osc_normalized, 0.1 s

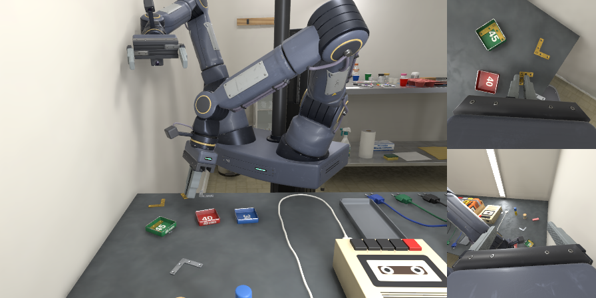R 471 -35 355, 53 75 -39, 82 -57 1, 110. L 463 36 39, 28 -13 -95, -43 -90 -1, 9. Camera 928 558 379, -72 -62 -31, -65 76 -3

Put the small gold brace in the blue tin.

[-0.002, 0.001, 0.001, 0.000, 0.000, 0.000, -1.00, -0.028, 0.117, 0.039, 0.001, -0.001, -0.058, 1.00]
